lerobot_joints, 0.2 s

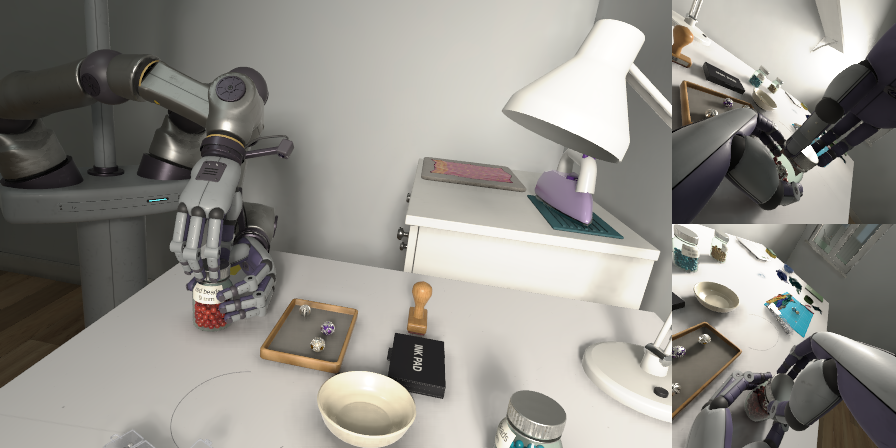R joints -26 78 40 -58 70 93, 723 -35 98, 1 0 -100, 70 -72 1, 39, tips 17 25 136, 25 79 138, 6 82 138, -14 75 134. L joints -9 73 87 -26 -51 76, 723 -41 54, 29 -94 -20, -95 -30 2, 47, tips 17 -18 137, 25 -81 138, 6 -82 138, -15 -85 134. Camera 1306 -309 374, -73 61 -31, 62 78 9
{"right_j1.pos": -26.4, "right_j2.pos": 77.7, "right_j3.pos": 39.8, "right_j4.pos": -58.2, "right_j5.pos": 69.7, "right_j6.pos": 92.5, "right_grip.pos": 37, "right_thumb_x.pos": 16.9, "right_thumb_y.pos": 24.6, "right_thumb_z.pos": 136.5, "right_index_x.pos": 25.0, "right_index_y.pos": 79.3, "right_index_z.pos": 137.8, "right_middle_x.pos": 5.5, "right_middle_y.pos": 81.7, "right_middle_z.pos": 138.0, "right_ring_x.pos": -13.9, "right_ring_y.pos": 75.0, "right_ring_z.pos": 133.8, "left_j1.pos": -8.8, "left_j2.pos": 72.8, "left_j3.pos": 87.0, "left_j4.pos": -26.4, "left_j5.pos": -50.9, "left_j6.pos": 76.0, "left_grip.pos": 44, "left_thumb_x.pos": 17.0, "left_thumb_y.pos": -17.9, "left_thumb_z.pos": 136.7, "left_index_x.pos": 25.1, "left_index_y.pos": -80.5, "left_index_z.pos": 137.9, "left_middle_x.pos": 5.5, "left_middle_y.pos": -82.2, "left_middle_z.pos": 137.8, "left_ring_x.pos": -14.8, "left_ring_y.pos": -84.9, "left_ring_z.pos": 133.6}

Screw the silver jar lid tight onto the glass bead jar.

{"right_j1.pos": -26.5, "right_j2.pos": 78.0, "right_j3.pos": 39.0, "right_j4.pos": -58.0, "right_j5.pos": 71.0, "right_j6.pos": 93.2, "right_grip.pos": 28, "right_thumb_x.pos": 17.9, "right_thumb_y.pos": 24.6, "right_thumb_z.pos": 136.5, "right_index_x.pos": 25.0, "right_index_y.pos": 80.3, "right_index_z.pos": 137.8, "right_middle_x.pos": 5.5, "right_middle_y.pos": 82.7, "right_middle_z.pos": 138.0, "right_ring_x.pos": -14.2, "right_ring_y.pos": 74.9, "right_ring_z.pos": 133.8, "left_j1.pos": -9.1, "left_j2.pos": 72.8, "left_j3.pos": 87.1, "left_j4.pos": -25.1, "left_j5.pos": -50.9, "left_j6.pos": 75.4, "left_grip.pos": 31, "left_thumb_x.pos": 19.9, "left_thumb_y.pos": -54.7, "left_thumb_z.pos": 126.7, "left_index_x.pos": 24.1, "left_index_y.pos": -61.3, "left_index_z.pos": 132.9, "left_middle_x.pos": 5.5, "left_middle_y.pos": -68.8, "left_middle_z.pos": 133.8, "left_ring_x.pos": -15.8, "left_ring_y.pos": -79.1, "left_ring_z.pos": 132.8}
